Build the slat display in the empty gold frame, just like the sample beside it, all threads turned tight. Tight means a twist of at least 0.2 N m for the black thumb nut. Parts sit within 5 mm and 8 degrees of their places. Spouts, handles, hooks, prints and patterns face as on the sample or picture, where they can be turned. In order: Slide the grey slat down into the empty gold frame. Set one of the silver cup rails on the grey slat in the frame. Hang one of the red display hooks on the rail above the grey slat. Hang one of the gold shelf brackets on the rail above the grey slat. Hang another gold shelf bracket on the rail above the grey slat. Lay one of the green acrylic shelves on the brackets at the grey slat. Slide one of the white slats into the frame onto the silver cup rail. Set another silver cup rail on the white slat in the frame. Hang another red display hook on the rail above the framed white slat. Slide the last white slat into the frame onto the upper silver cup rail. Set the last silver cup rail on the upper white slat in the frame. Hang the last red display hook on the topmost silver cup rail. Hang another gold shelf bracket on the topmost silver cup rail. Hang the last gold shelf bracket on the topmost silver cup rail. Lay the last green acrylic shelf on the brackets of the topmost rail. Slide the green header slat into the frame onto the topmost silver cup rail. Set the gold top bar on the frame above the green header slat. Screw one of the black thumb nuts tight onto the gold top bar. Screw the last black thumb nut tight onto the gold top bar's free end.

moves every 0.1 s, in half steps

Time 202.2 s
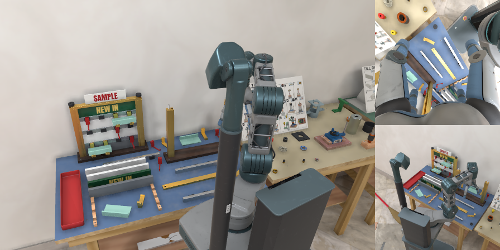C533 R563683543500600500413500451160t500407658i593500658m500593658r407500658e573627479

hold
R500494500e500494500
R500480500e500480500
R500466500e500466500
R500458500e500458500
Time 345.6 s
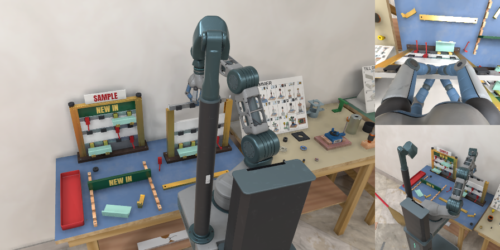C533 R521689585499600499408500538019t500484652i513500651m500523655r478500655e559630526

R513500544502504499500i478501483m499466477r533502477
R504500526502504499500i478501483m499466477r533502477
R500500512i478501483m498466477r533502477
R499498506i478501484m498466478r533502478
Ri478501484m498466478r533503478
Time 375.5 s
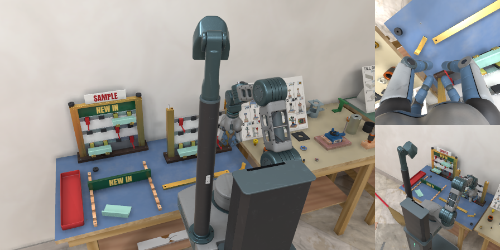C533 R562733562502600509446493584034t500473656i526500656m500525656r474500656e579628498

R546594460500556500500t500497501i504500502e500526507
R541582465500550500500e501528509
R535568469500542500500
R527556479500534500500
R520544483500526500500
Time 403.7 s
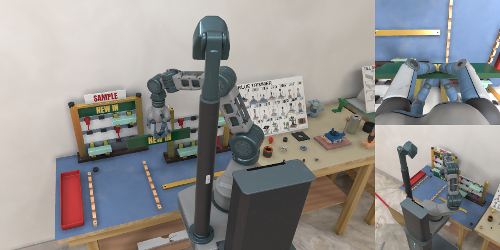C533 R477709548499600500410499544018t500481655i519500656m500519656r482500656e539626514

R579436543
R579440547
R580444552
R579448554
R578454560
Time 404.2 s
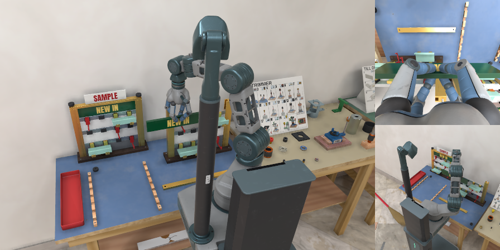C533 R496694559499600500410500544018t500481655i519500656m500519656r482500656e553622513

R578458564
R579462569t500519489m500466476
R575468571
R566474575e510518539
R554478579e503528550
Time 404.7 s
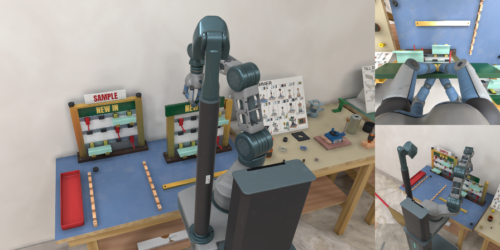C533 R518684579500600500410500544018t500481655i519500656m500519656r482500656e558624519

R538488575e491526553
R517494565e483524548
R502496544e486522537
R498500527e492518524
R499500513e497510511
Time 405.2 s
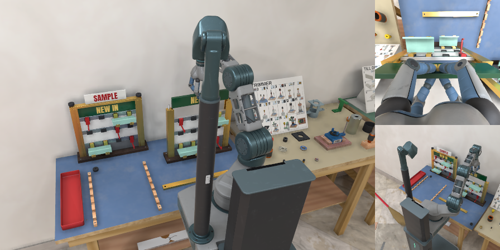C533 R524682593500600500410500544018t500481655i519500656m500519656r482500656e555629530

R499500506
hold
hold
hold
R497500499
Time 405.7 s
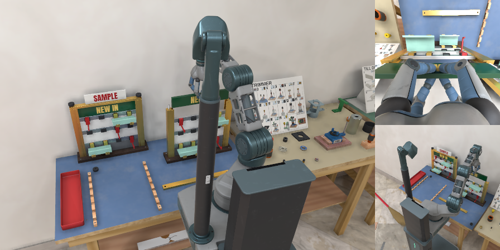C533 R524682594500600500410500544018t500481655i519500656m500519656r482500656e555630530

R498504501
R499508503
R499510503
R500510500
R499510498500498500500
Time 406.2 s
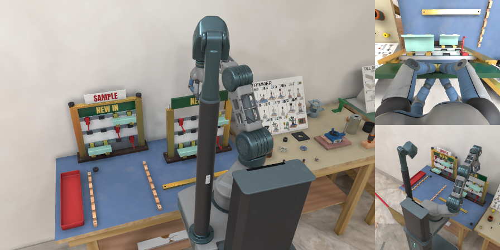C533 R523685594500600500410500544018t500481655i519500656m500519656r482500656e555630530

R500508500
R500508500
R500510500
R500510500
R500508500
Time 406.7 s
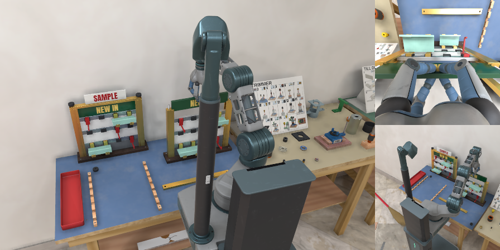C533 R524687594500600500410500543018t500481655i518500656m500519656r482500656e555631530

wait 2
Rt500519490i466500475m500466475r534500475
hold
R500502500
R500510500
R500522500
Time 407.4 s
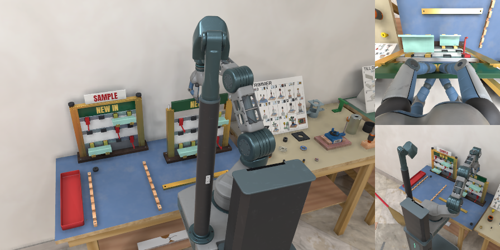C533 R524690594500600500410500543019t500481655i518500656m500519656r482500656e556631530

R500536500
R500538500
R500532500
R500524500
R500514500
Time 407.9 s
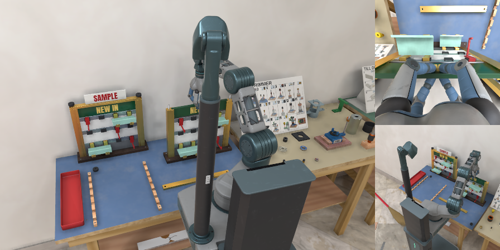C533 R524698594500600500410500543019t500481655i518500656m500519656r482500656e557633530

R500506500
R500502500
hold
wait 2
Rt500510495i481500489m500481489r519500489
Rt500499500i501500500m500499500r501500500
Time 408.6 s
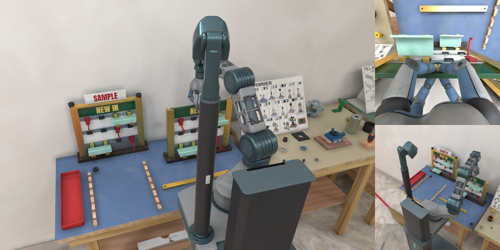C533 R524699594500600500410500543019t500481655i519500656m500519656r481500656e557633530

Rt500498500i502500500m500502500r498500500
Rt500496500i504500500m500504500r496500500
Rt500494500i507500500m500507500r493500500
Rt500491501i509500500m500509500r491500500
Rt500492502i508500501m500508501r492500501
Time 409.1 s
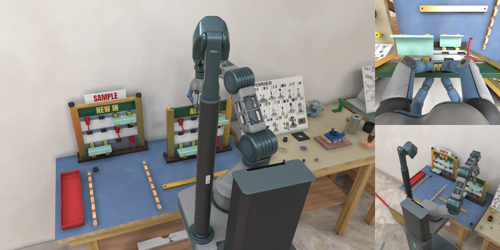C533 R524698594500600500410500543033t500474656i526500656m500526656r474500656e557633530

Rt500497502i504500501m500504501r496500501
Rt500500501i501500501
hold
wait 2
R500486500
R502470499
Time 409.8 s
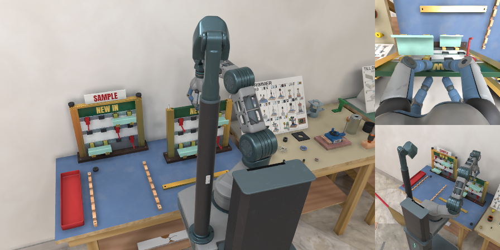C533 R524696594500600500410500543040t500470657i530500657m500530657r470500657e557633530

R504458495
R507458484t500494500i506500500m500506500r494500500
R506472454t500492500i508500500m500508500r492500500
R503494422
R502514405
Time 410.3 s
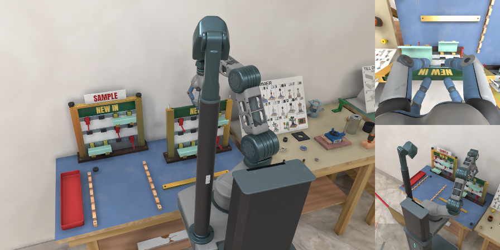C533 R525690582500600500410500543055t500463657i537500657m500537657r463500657e561627522

R499532404
R500552413
R501568422
R501580433
R501588441
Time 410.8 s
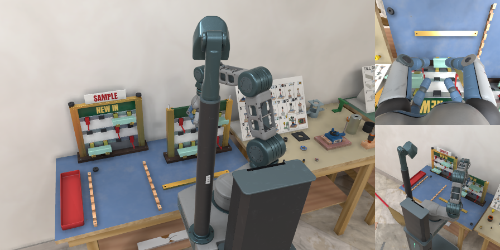C533 R524707561500600500410500543056t500463657i538500657m500538657r462500657e567623507

R498592447
R496592453e494516490
R494594457e486518497
R494596457
R492598460
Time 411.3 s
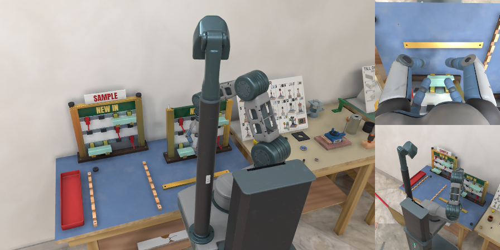C533 R523733549500600500410500543056t500462657i538500657m500538657r462500657e564626505

R492598460
R493592462
R492588465
R492574472
R493558478
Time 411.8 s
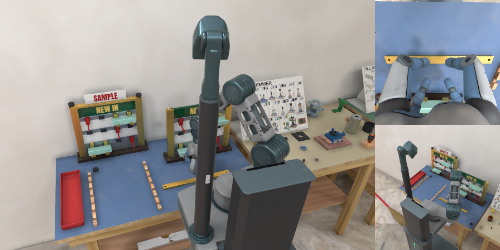C533 R521755540500600500410500543056t500462657i538500657m500538657r462500657e554633510

R498538485
R499522491
R500510496
R499504498
hold
R500500500
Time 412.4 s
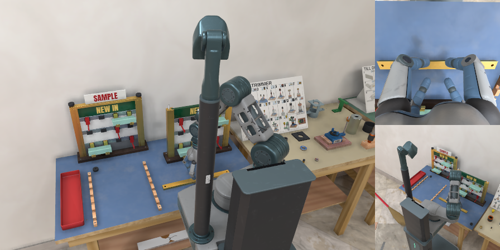C533 R521761538500600500410500543056t500462657i538500657m500538657r462500657e551635512

R500500500
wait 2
R500514500e499512498
R502528499e492520505
R502536499
R498538501
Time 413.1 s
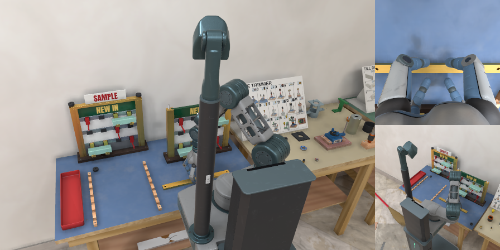C533 R521766538500600500410500543056t500462657i538500657m500538657r462500657e549639513

R500532500
R502522499
R500510500
hold
hold
Rt500506500i494500500m500494500r506500500
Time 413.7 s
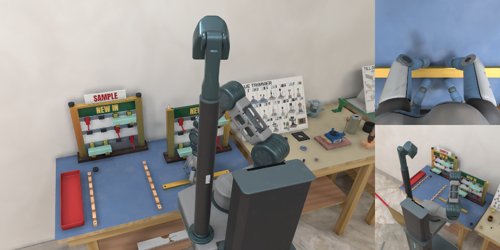C533 R521771538500600500410500543056t500462657i538500657m500538657r462500657e547642515

Rt500512500i488500500m500488500r512500500
Rt500512500i488500500r512500500
Rt500505500i495500500m500495500r505500500
Rt500503498i494500497m500493497r507500497
Rt500510494i484500491m500483491r517500491
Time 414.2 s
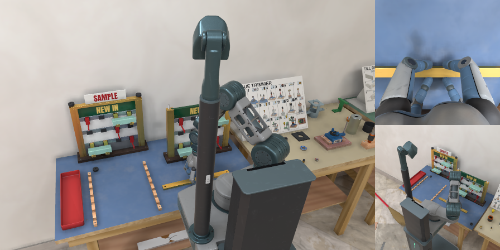C533 R521771538500600500410500543041t500471658i530500658m500530658r470500658e547642515

Rt500516491i475500486m500474486r526500486
R500500500i476500488
Rt500516492i475500487m500474486r527500486
Rr526500486
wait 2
R500484500
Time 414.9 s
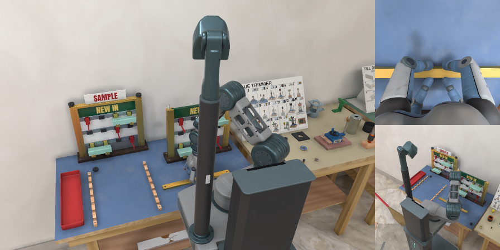C533 R521771538500600500410500543036t500473656i527500656m500528656r472500656e547642516

R500466500
R501438506
R502416515
R505402523
R506400532
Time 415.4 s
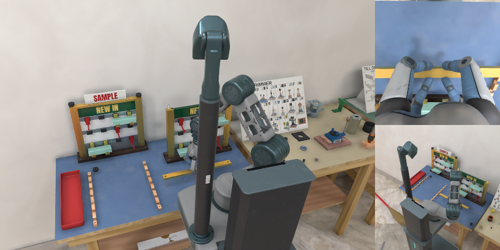C533 R521753540500600500410500543036t500473656i527500656m500528656r472500656e555632510

R507402541
R509404544e539480480
R507406545
R508406547
R507408550
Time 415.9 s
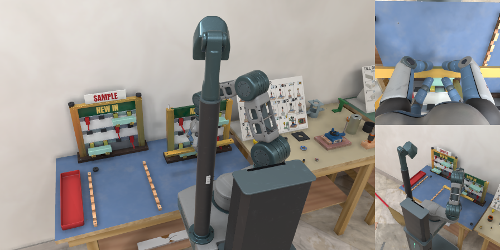C533 R523727552500600500410500543036t500473656i527500656m500528656r472500656e565625506

R509408551
R509408549
R509408551
R508410554
R506412558
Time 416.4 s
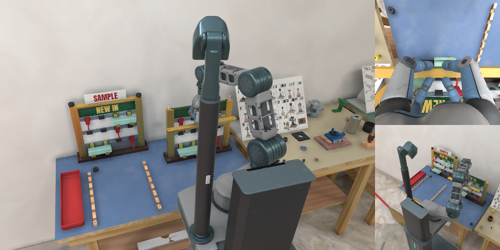C533 R526705564500600500410500543036t500473656i527500656m500528656r472500656e567623508

R503416562
R502422567502502499500
R497436575
R492452578e464526567
R488476571
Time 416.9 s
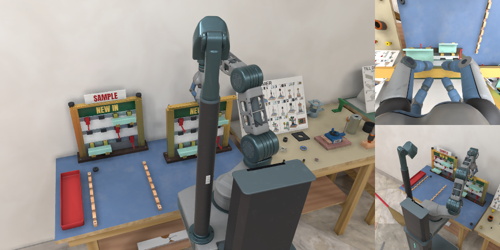C533 R526683584500600500410500544036t500473656i527500656m500528656r472500656e561627521

R487496558500500500500
R487506539
R492508524
R497504511
R500500504t500515493i475499487r526499486
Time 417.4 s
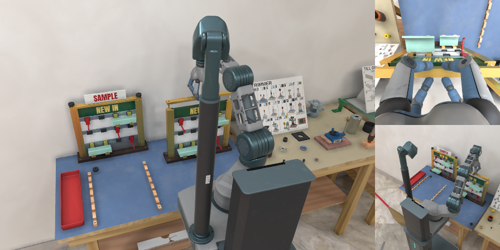C533 R524684594500600500410500544036t500473656i527500656m500528656r472500656e556631530

R498500501
hold
hold
hold
R500500500
R500504500
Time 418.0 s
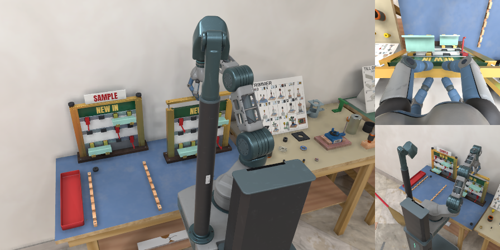C533 R524684594500600500410500544036t500473656i527500656m500528656r472500656e556631530

R500508500
R500508500
R500508500
R500508500e497492495
R500510500e496490493
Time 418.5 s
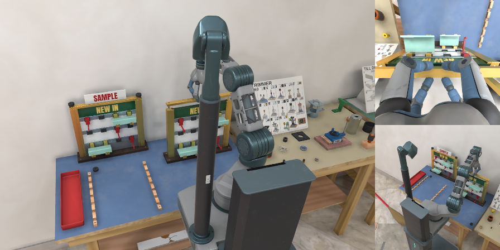C533 R524686594500600500410500544036t500473656i527500656m500528656r472500656e556630530

R500508500e500496496
R502508499e501498497
R500508500
R498506501
R500504500
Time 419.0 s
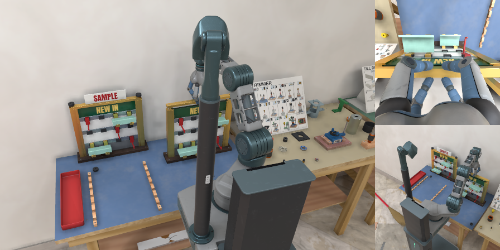C533 R524689594500600500410500544036t500473656i527500656m500528656r472500656e556630530

hold
Rt500514494i475499487m499474486r526499486
Ri475499487m499474486r526499486
R499502498i475499487m499474486r526499486
R500510500i475499487m499474486r526499486
R500516500i475499487m499474486r526499486
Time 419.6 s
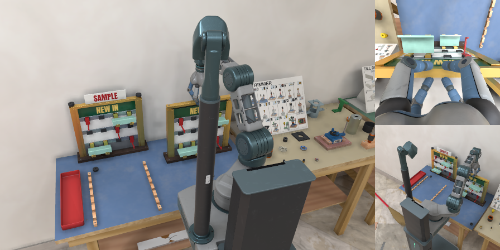C533 R524690594500600500410500544036t500473656i527500656m500528656r472500656e556630530

R500516500i475499487m499474486r526499486
R502512499i475499487m499474486r526499486
Ri475499487m499474486r527499486
Ri475499487m499474486r527499486
Ri475498487m499474486r526499486
Ri475498487m499474486r526498486
Rt500507497i487499494m500486494r514499494
Rt500499500i501500500m500499500r501500500
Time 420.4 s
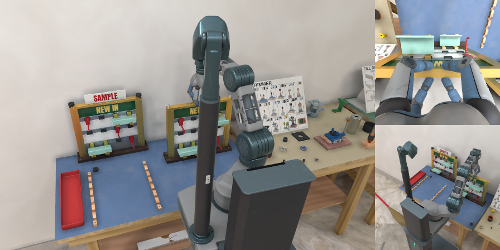C533 R524693594500600500410500544036t500473656i527500656m500528656r472500656e556630530

Rt500498500i502500500m500502500r498500500
Rt500496500i504500500m500504500r496500500
R500502500t500493500i507500500m500507500r492500500
Rt500491501i509500501m500509500r491500500
Ri508500501m500508501r492500501
Ri504500501m500504501r497500501
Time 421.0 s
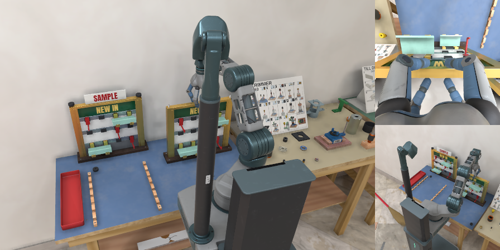C533 R524693594500600500410500544054t500463656i536500657m500536657r463500657e556630529

Rt500499501
hold
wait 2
R499484498
R500468493
R507462470500496500500
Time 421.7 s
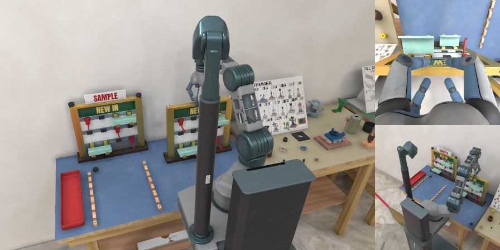C533 R524688593500600500410500544059t500461658i539500657m500539657r461500658e556629529

R519470443500488500500t500505500i495500500m500495500r506500500
R538498422500468500500
R556530413500448500500t500505500i495500500m500495500
R568556413499434498500t500505500i495500500m500495500r505500500
R573566417497430499500t500502500i498500500m500498500r501500500
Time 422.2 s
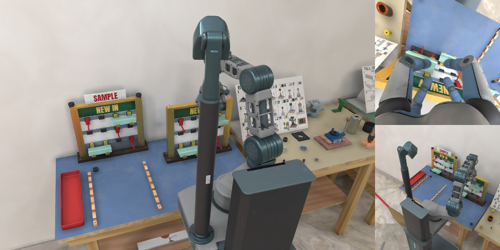C533 R537694572500600501400500503046t500468658i533500657m500533657r468500658e569622510

R574572423498428501500t500506498i492500497m500492497r509500497
R574574425498428501500t500502500i498500500m500497500r502500500
R575574427500428500500t500507498i490500497m500490497r510500497
R574576430499432498500t500511495i483500493m500483493r517500492
R577580438499438498500t500499501i501500501m500502501r498500501
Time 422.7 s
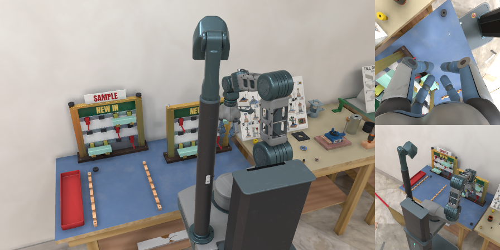C533 R557715552500600500418500442023t500478654i520500653m500520653r481500653e581619493

R578584444500446500500t500495502
R581588452500456500500i511500505
R580590459500464500500r494500502
R580592466500472500500e517518515
R579594472500478500500
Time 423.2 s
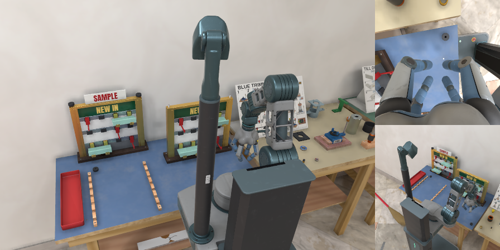C533 R578739541499600500443499418040t500471657i529500658m500530657r471500657e586621491

R578590477502484499500
R570586484502490499500
R559572489501494497500
R545556493
R529536498
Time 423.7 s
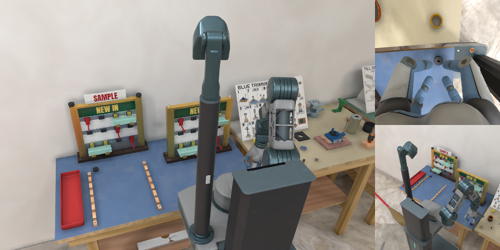C533 R594759537500600500449500414040t500471657i530500658m500530657r471500657e592629503

R518520498
R509508499
R503504501
hold
R500500500
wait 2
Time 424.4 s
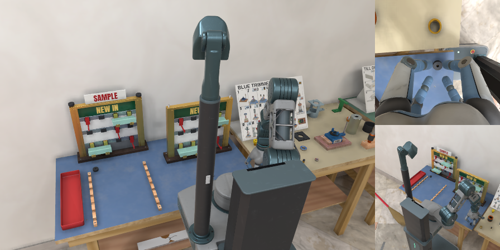C533 R596761537500600500449500414040t500471657i530500658m500530657r471500657e593631505

R500512500
R500528500
R500538500
R500538500
R500532500
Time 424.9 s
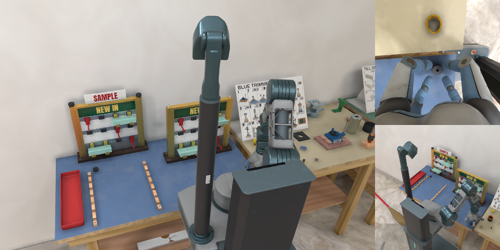C533 R596768537500600500449500414040t500471657i530500658m500530657r471500657e594635511

R501522502e502520511
R500510500
hold
hold
Rt500505500i494500500m500495500r506500500
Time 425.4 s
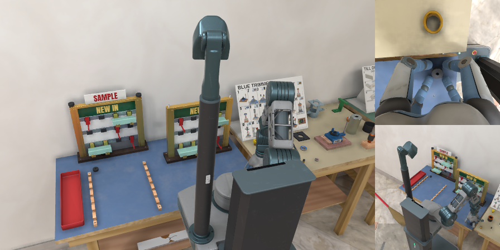C533 R596771537501600500449500414040t500471657i530500658m500530657r471500657e594638512

R500500500t500512500i488500500m500489500r512500500
Ri488500500m500488500r512500500
Rt500502499i496500498m500497499r503500499
Rt500506496i487500493m500488494r512500494
Rt500514492i477500486m500477487r523500486
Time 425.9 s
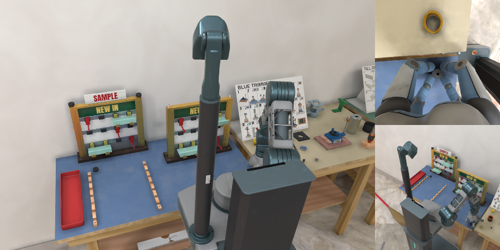C533 R596771537501600500449500414025t500479657i521500657m500522657r478500657e594638512

Rt500518490i471500483m500472483r529500482
Rm500473484r528500483
Rr527500484
Rt500516492i473500484
hold
R500496500
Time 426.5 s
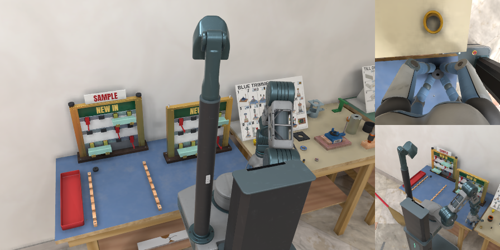C533 R596771537501600500449500414021t500481656i520500656m500521656r480500656e594638512

R499482503
R497464507
R492438521500498500500
R487414536
R482402547498496501500
